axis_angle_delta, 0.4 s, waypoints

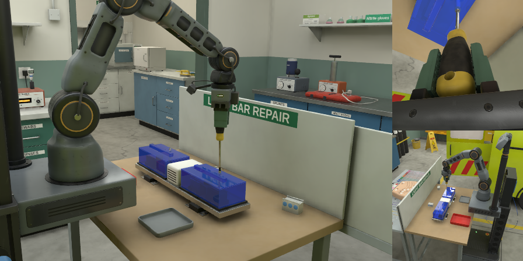R 484 -73 268, 0 0 -100, 73 68 0, 33. Base. Camera -241 -951 513, 57 79 -23, 81 -58 2

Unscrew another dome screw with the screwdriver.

position: 0.0 0.1 -0.2; rotation: -0.01 0.00 1.00 24.9; gripper: 1.6
base: 0.0 0.0 0.0
